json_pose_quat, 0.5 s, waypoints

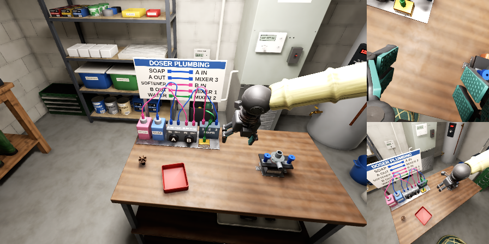R 600 -314 234, 31 -5 -95, -26 -96 -3, 90. Camera 135 -16 728, 76 -13 -63, -17 -98 0
{"arm": {"position": [0.600, -0.314, 0.234], "rotation": [0.005, 0.978, -0.134, 0.157], "gripper": 0.090}}

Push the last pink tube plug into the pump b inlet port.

{"done": true}
